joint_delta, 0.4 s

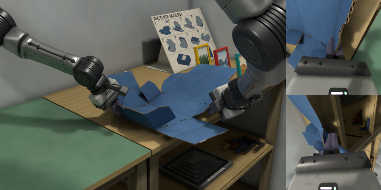R joints -19 44 -17 85 109 -23 -6, 341 -386 63, 61 48 -64, -39 -52 -76, 0. L joints 31 14 -99 88 3 -51 -22, 305 -73 46, 35 -38 -86, -73 46 -50, 3. Torso joints 636. Base. Camera -616 -434 488, 89 26 -37, 28 -96 -2

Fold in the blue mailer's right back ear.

R532491479531505487523500 L501498499497504500498497 B500500500
